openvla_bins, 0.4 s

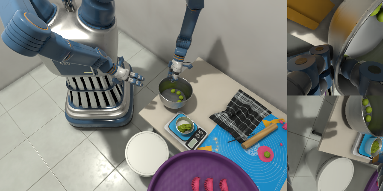R -72 -70 973, 58 41 70, 77 0 -64, 115, tips 0 -72 116, 15 70 117, -15 70 117. L 168 -98 1112, -18 83 52, 8 54 -84, 0, tips 0 11 114, 15 -9 120, -16 -9 119. Camera 1022, 0 -49 -87

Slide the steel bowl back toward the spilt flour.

128 128 128 128 128 128 255 128 128 128 128 128 128 128 128 128 174 117 134 128 128 128 0 128 126 127 128 130 126 128 130 127
